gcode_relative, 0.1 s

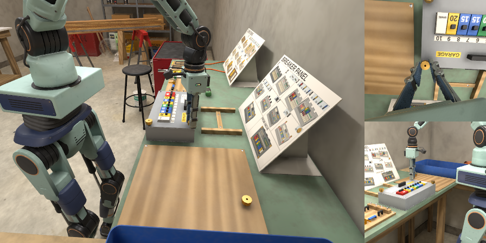R 479 67 88, -1 0 -100, -45 89 0, 24. Base. Camera 580 -583 486, -17 83 -53, 98 21 1

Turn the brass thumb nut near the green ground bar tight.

G91 G1 X0.0 Y0.0 Z0.0 A-0.4 B0.2 C-13.1 S13.7
